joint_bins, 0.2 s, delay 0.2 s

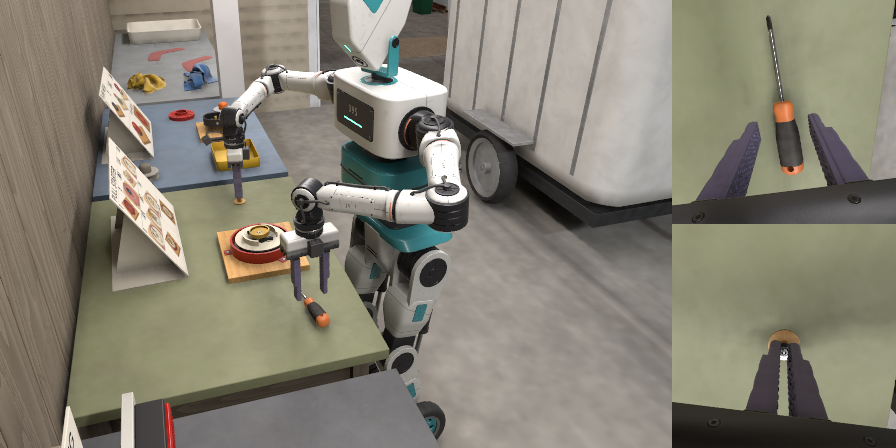R joints 74 72 -85 116 -99 83 -116, 386 -337 895, 0 0 -100, -34 -94 0, 9. L joints 80 62 -87 112 84 -87 -43, 421 290 918, 0 0 -100, -100 4 0, 56. Torso joints 400. Base. Camera 885 1314 1745, -40 -77 -50, -89 46 0

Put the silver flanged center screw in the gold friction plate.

139 116 138 132 139 146 117 0 128 128 128 128 128 128 128 111 128 128 128 128
